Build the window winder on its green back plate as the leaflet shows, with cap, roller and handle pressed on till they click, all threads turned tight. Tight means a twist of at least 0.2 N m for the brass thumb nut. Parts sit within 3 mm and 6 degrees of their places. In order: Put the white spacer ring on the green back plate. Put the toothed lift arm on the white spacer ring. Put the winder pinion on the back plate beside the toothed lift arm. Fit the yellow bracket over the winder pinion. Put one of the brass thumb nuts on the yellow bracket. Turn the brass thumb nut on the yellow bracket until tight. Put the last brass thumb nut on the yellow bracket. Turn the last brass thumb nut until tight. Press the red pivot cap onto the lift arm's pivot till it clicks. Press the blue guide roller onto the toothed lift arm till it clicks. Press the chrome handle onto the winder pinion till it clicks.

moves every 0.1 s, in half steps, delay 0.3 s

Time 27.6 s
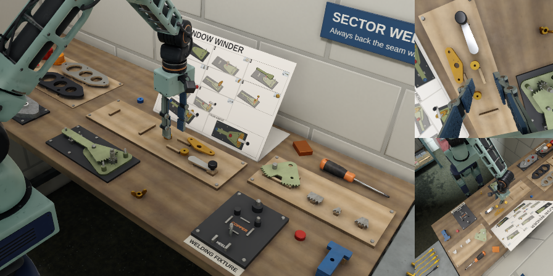C535 R491677511499600499431499427044e459558450

R511530507
hold
hold
R498500500
hold
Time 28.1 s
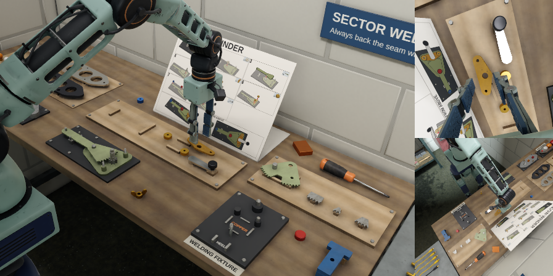C535 R503686516499600500433499426044e465567453

R500502500498500502500
R502506496495500510500
R506512495493500515500
R510514495492500519500
R506518495492500519500
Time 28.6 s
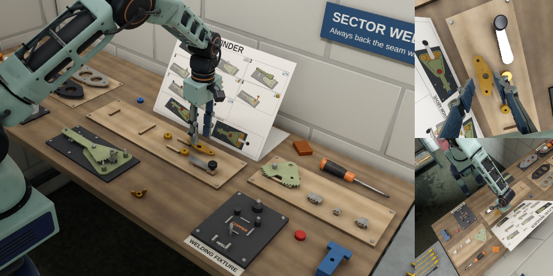C535 R503686515498600499433498426044e466569454

R503522494495500512500
R498520498497500506500
R498512500
R500506500500500500485
hold
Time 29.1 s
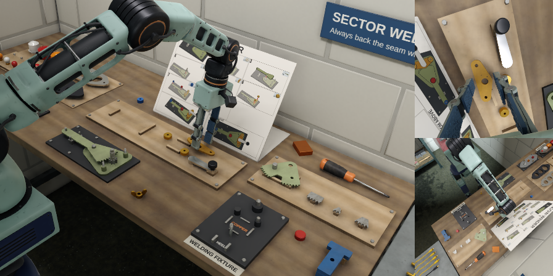C535 R505691514484598493434484427044e471580456

hold
hold
R500492500
R498470500
R488446497500508498500
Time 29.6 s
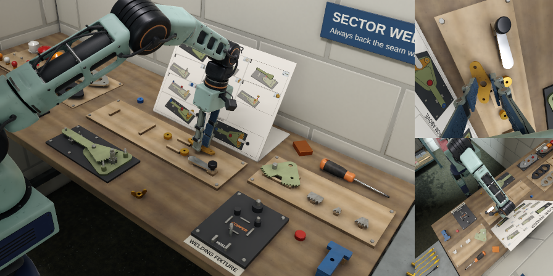C535 R505692514483598493434483427029e471581456

R465428489500526496500
R436428478502544496500
R410446472503560494500
R396472467501570494500
R392490467499572494500
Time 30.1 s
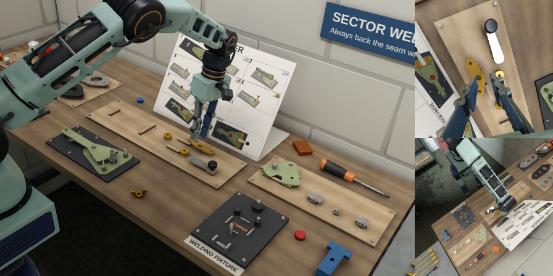C535 R499679512485599496424485436029e465565450

R389498464497576494500
R391500465495574494500
R391502465495576494500
R393504465494574496500
R401508465494568497500
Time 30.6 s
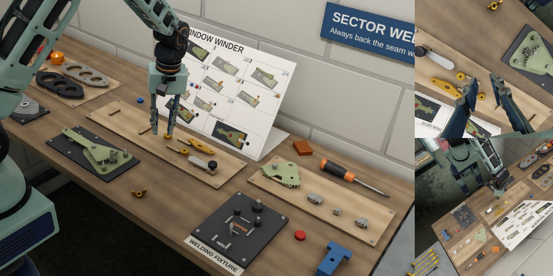C535 R471674503493600504400493498029e441542445

R418514473494558497500
R439520481494542497500
R465522489496524500500
R484520495498512502500
R496512498
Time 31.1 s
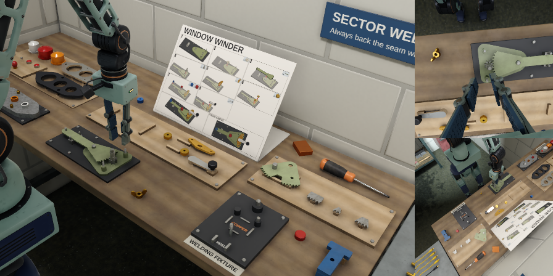C535 R444676495500600501419499558029e423535446

hold
hold
hold
R518490506500488500526
R539480513498472500500
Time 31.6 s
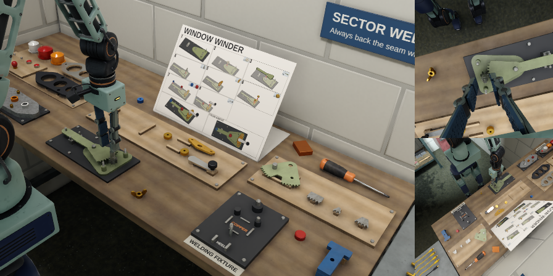C535 R442679494500600500422499562029e423536448

R572484526498450500500
R599494535500432500500
R617500540500422500500
R617500540500420500500
R615500540502420498500
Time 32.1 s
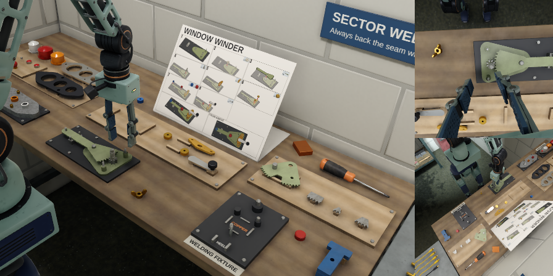C535 R456676499500600500405500531055e432539448

R617500540502418498500
R615504538500420498500
R607512537500426498500
R592524532502436498500
R570534524502450498500
